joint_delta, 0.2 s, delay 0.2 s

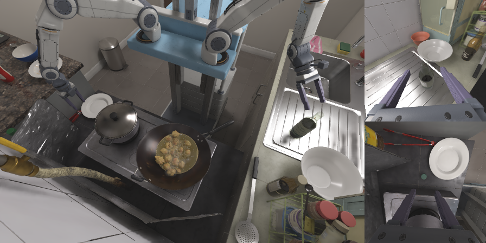R joints 31 60 88 0 32 -121, 699 -434 913, 0 0 -100, -100 0 0, 50. L joints 108 37 128 113 48 17, 299 665 1086, 51 66 -56, 79 -61 0, 80. Torso joints 850. Camera 945 346 1674, -45 -23 -86, -44 90 -1

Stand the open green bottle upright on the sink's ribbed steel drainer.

L504468505472492535500
